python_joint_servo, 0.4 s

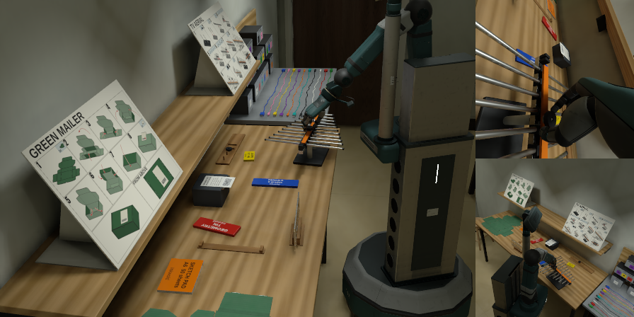R joints -85 -3 139 1 -35, 105 421 154, 36 14 -92, -37 93 0, 18, tips 15 24 124, 15 70 125, 7 43 74. Torso joints 518. Base. Camera -1791 971 1025, 88 -12 -45, -16 -98 -7
arm.servo_j([-1.481, -0.050, 2.428, 0.022, -0.606])
arm.gripper.move(0.018)
arm.move_thumb(0.015, 0.024, 0.124)
arm.move_index(0.015, 0.070, 0.125)
arm.move_middle(0.007, 0.043, 0.074)
torso.move(0.518)
base.move(0.000, 0.000, 0.000)

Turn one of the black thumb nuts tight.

arm.servo_j([-1.481, -0.050, 2.429, 0.022, -0.605])
arm.gripper.move(0.000)
arm.move_thumb(0.017, 0.048, 0.118)
arm.move_index(0.019, 0.043, 0.117)
arm.move_middle(0.007, 0.043, 0.071)
